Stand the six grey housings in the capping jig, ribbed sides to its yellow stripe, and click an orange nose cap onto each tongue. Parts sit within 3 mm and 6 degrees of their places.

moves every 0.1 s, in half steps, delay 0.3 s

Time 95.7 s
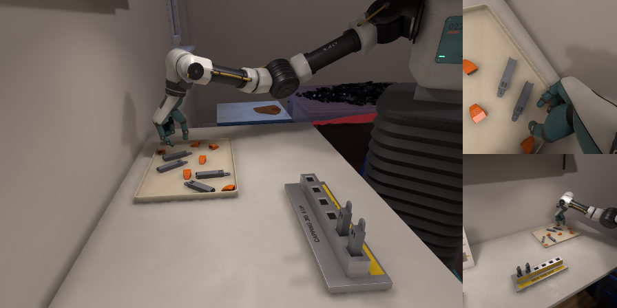C526 R456577441527595515412531463016t515525624i515569625m506543574r490540566l479539560e538539470

R502494506491426522500
R504494502491426524500
R506494498491426526500
R510494492491428530500
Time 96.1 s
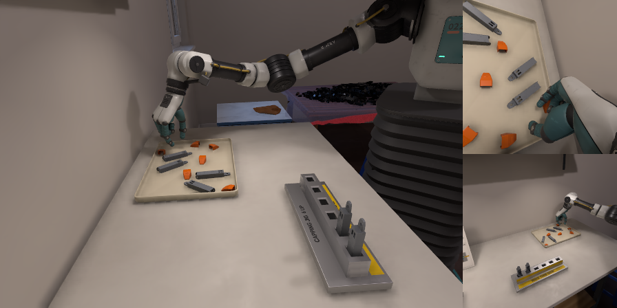C526 R455578443507598520443520420016t515525624i515569625m506543574r490540566l479539560e538537480

R514496488489428532500
R517496483487430532500
R519494477485434532500
R521496475485442532500
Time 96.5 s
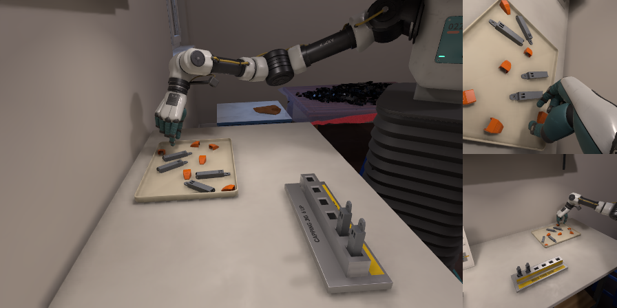C526 R454577442480598510488508401016t515525624i515569625m506543574r490540566l479539560e539533488

R521496479487454526500
R516496487491468518500
R512496492494480512500
R508496496496490506500
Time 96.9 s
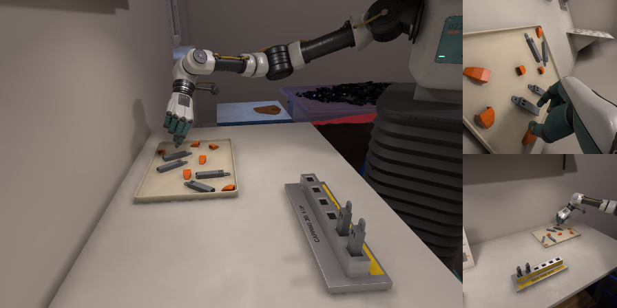C526 R456577438461591489529501404016t515525624i515569625m506543574r490540566l479539560e540531494

hold
hold
R504496500
hold
